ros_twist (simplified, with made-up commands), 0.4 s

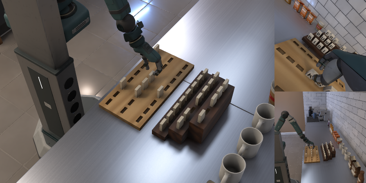R 74 -478 948, 0 0 -100, -1 -100 0, 26, tips 15 26 124, 24 68 125, 6 67 126. Base. Camera -839 -1092 2099, 52 39 -76, 58 -81 -2

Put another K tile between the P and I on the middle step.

twist: {linear: {x: 0.000, y: -0.002, z: -0.026}, angular: {x: 0.00, y: 0.00, z: 0.00}}
gripper: {position: 0.016}
thumb: {thumb_x: 0.000, thumb_y: 0.015, thumb_z: 0.000}
index: {index_x: 0.000, index_y: -0.012, index_z: 0.000}
middle: {middle_x: 0.000, middle_y: -0.012, middle_z: 0.000}
cmd_vel: {linear: {x: 0.000, y: 0.000}, angular: {z: 0.000}}
